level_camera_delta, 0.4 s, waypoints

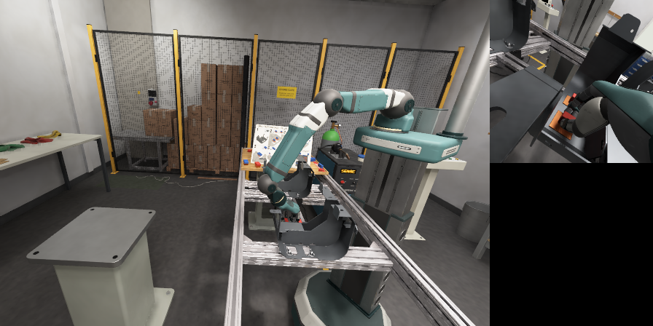R 208 522 749, -3 97 25, 100 3 0, 9, tips 16 35 124, 21 59 125, 5 59 125. Base. Camera 517, 2 34 94, 100 -5 0

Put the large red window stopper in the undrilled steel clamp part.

R504502504500500500491t502516494i500489496m500497499 B500500500
